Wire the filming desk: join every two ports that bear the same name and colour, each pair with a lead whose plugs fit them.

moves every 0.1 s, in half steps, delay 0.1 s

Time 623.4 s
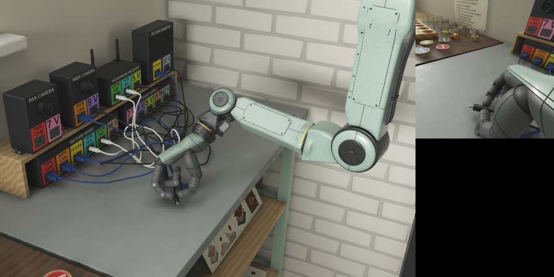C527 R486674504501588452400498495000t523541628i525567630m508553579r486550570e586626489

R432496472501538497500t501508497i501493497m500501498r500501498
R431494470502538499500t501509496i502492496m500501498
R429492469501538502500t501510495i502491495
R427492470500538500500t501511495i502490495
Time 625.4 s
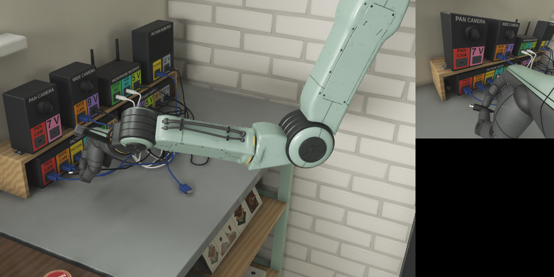C527 R434655503452587504487489599000t523542629i525566631m508554576r486552568e554620484

R488478534507544496500
R489480535505544496500
R485480539505544496500
R482482542505544496500
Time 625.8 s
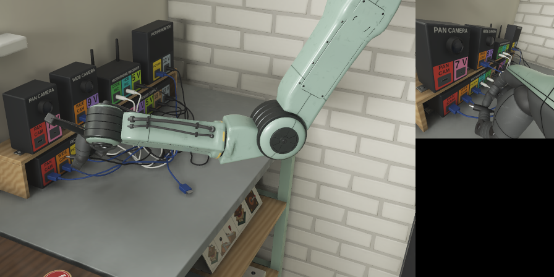C527 R432650511457587523520484597000t523542629i525566631m508554576r486552568e538614481

R481482544505542496500
R480486547503532497500
R477488546501522497500
R481494538t501510495i501491495
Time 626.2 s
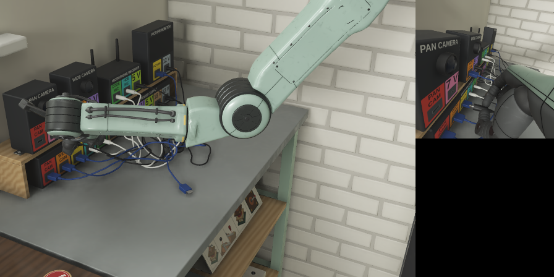C527 R428647522468587538547480586000t523542629i525566631m508554576r486552568e521602482

R485498526499502498500t502511495i502490495
R492502513t501510495i501491495
Rt501507497i501494497r500500499
Rt501505498i500495498
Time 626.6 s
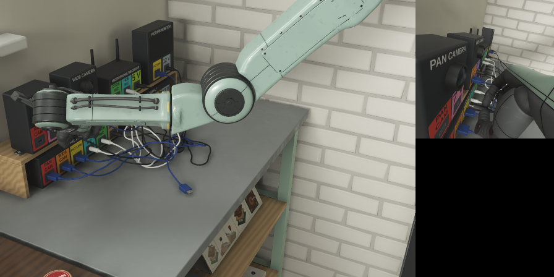C527 R424646528471587539551480583000t523542629i526566631m508554576r486552568e514596484

hold
R498500501t501506497
R491500503499498496500
R480500504498496494500
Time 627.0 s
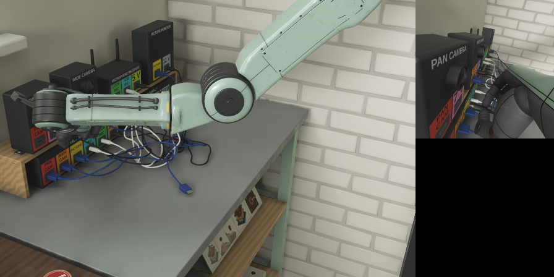C527 R424646528471587539551480584000t523542629i525566631m508554576r486551567e514596484

R477498508496498495500
R482498508
R487498506500500500500
R493500504
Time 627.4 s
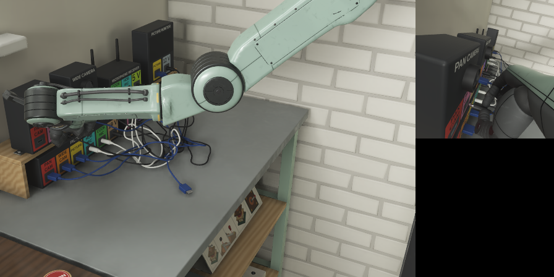C527 R420646529473589537549479585000t523542629i525567632m508554576r486551567e509590485

R492500503
R494500502
Ri501494496
Rt501507497i501493496
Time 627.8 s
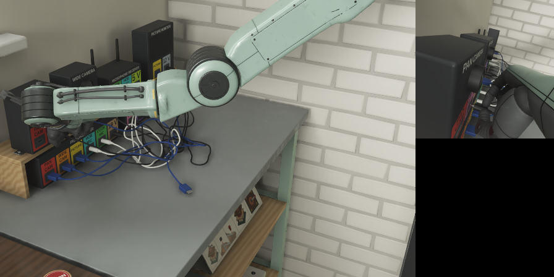C527 R419646530473589538549479585000t523542628i525567632m508554576r486551567e507588485

Rt501508496i501492495
Rt502509496i502490495
Rt502513494i502487493m500500501r500500501
Rt504521488i505479486r500500502
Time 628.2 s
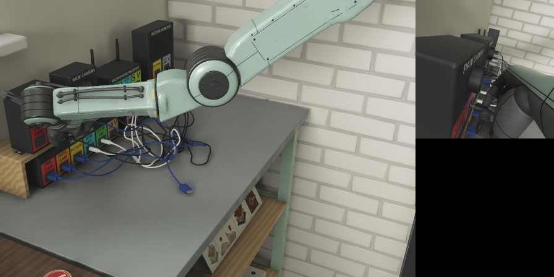C527 R419646530473589538549479585000t522542628i525567632m508554576r486551567e507588485

Rt505528482i506474479
R497498503500502500500r500500501
R495498504t505529482i507472479r500500499
R493496504500504500500m500500499e479468501
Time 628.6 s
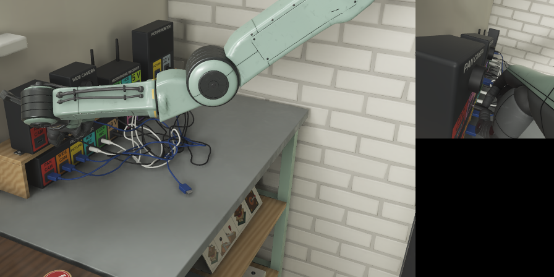C527 R419647530473589538549479584000t522543628i524566632m508554577r486551569e506588485

R489496506500506500500e471454501
R484496508501508502500
R482496510501506502500
R482494510498504501500
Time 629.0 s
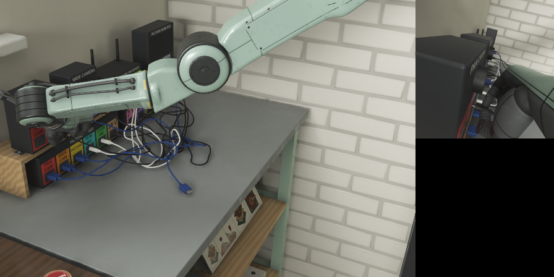C527 R418647530475589539553479582000t521543629i524566633m508554576r486551568e501579485

R485494511e453416503
Re465434501
R492494507
hold
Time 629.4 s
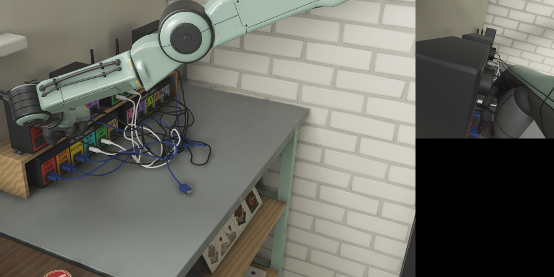C527 R416646531476589539554479581000t520543629i524566633m508554576r486551568e493565485

hold
Re508522504
R492496507e518538503
R494498506
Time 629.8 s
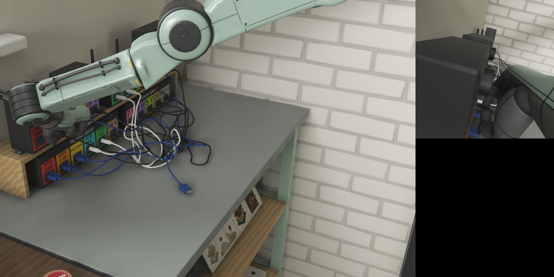C527 R416646531476589539554479581000t519544629i524566633m508554576r486551568e494567485

hold
hold
R492498507t505522487i505478484
Rt502508496i502491495e482462502
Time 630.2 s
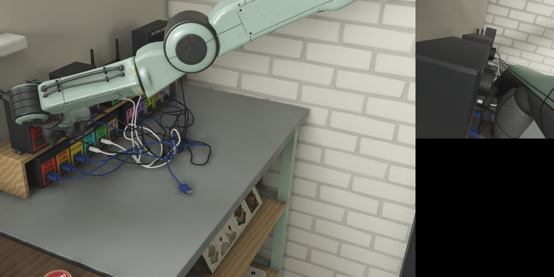C527 R416646531476589539554479581000t519544629i524566633m508554576r486551568e496571485

R490496508t500499500i500499500
Ri500501500
R497500503500500500500t501499500e511522501
R508502497t501499500i500502500e529556499
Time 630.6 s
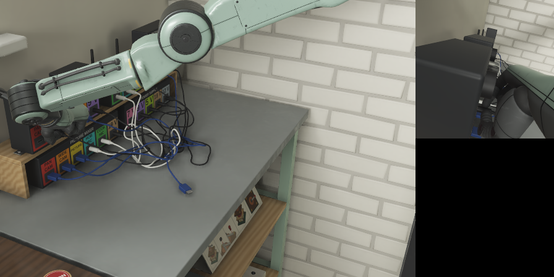C527 R415646532475589539554480582000t519542629i524567633m508554576r486551568e494566485

R516500492t500496500i499503500e541574497
R524498490t501493500i499509499m500499504r500499503
R524496490t502493500i499508498m500499507r500498507
R526490489t502497500i499505498m500500507r501497508
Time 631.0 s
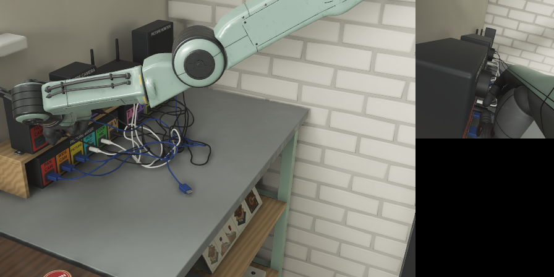C527 R418645530475589539554480582004t519539629i524571633m508554576r486551568e502580485

R529480486t502501500i500500499m500500507r501498508
R532474483t501503500m500500507r500499505
R533468485m500499506r500500504
R529464486
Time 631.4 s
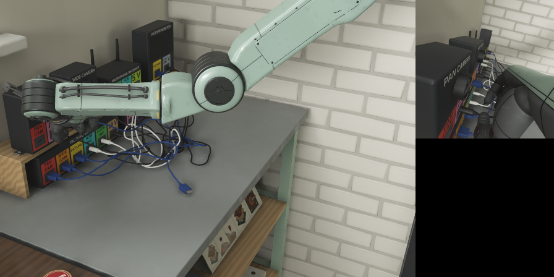C527 R424641527475589539554480582008t522537629i524575631m508553586r487548578e511592484

R518474492
R506490498
hold
hold
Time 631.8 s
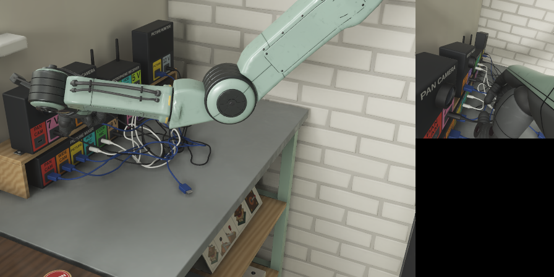C527 R428636525475589539554480582006t522538629i524575631m508552589r487548580e515596483

R514486497500494500500t500498500i500501500
R530474494500488500500t500495500i499505500
R535480497499478503500t500493500i499506500
R530492501499468503500t500495500
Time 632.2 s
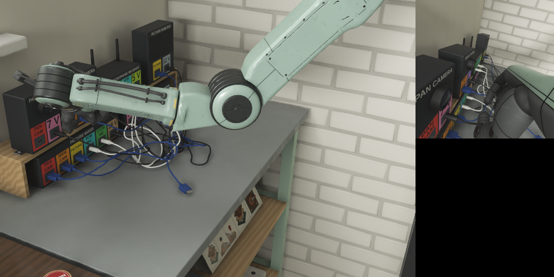C527 R431633525474589537550480584009t522536629i523576631m508552589r487548580e520600483

R528498503499464503500
R531502504499458503500
R534504506499452503500
R538506506497448505500
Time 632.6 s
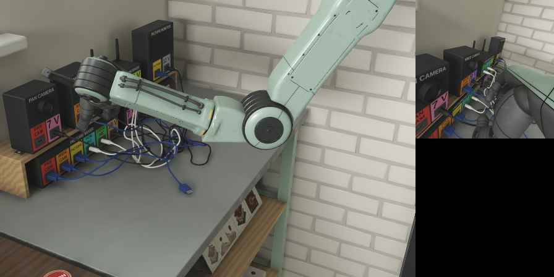C527 R437632525463589527526482595016t522532629i523581631m508552589r487548580e537612485

R542508507496442506500
R542512507495438504500
R540514508496440501500
R536514507496444501500
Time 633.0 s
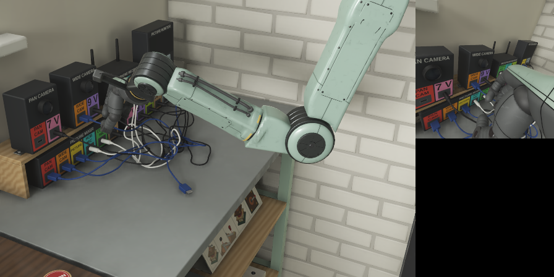C527 R446634525454588505483485597016t522532629i523581631m508552589r487548580e561622490

R532516508494448502500
R530516507494450502500
R530516507496452501500
R530516507496454501500
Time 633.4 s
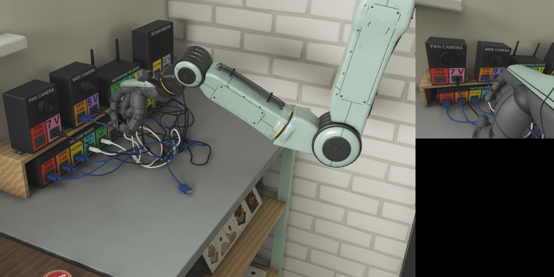C527 R453637525455588483445488583016t522531629i523581631m508552589r487548580e576625492

R530518507496454499500
R528518508496452499500
R528520508495450497500
R530522507497446497500
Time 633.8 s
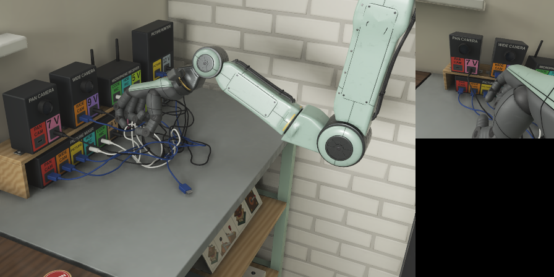C527 R460641526464587466420490559016t522531629i523581631m508552589r487548580e579625493

R534526506497440497500
R536528507496436495500
R538532506496432493500
R538536506496430493500
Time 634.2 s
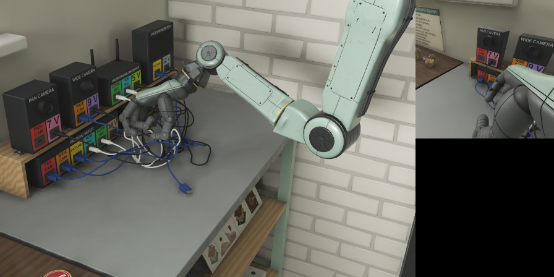C527 R468646527484587453402493519016t522531629i523581631m508552589r487548580e572624500

R538538506497430492500
R538540506497430492500
R537542504499434492500
R532546502500446494500
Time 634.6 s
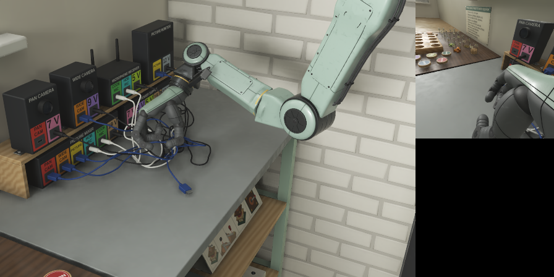C527 R478655528514586450406496467016t522531629i523581631m508552589r487548580e560619513

R527544497500460494500
R518540498501480496500
R512530498
R506516498502500499500
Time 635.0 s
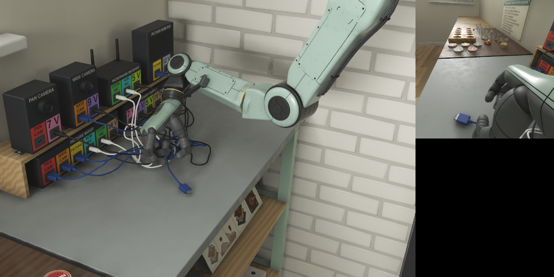C527 R485664529531585457420499441016t522531629i523581631m508552589r487548580e553615518

hold
hold
R504504494
R510510486
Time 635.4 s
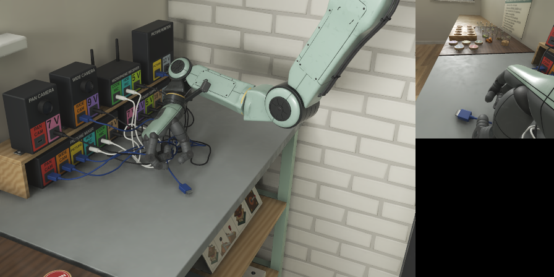C527 R485666529531585457420500441016t522531629i523581631m508552589r487548580e554615518

R516516480500498500500
R520522477
R523528473
R519532475
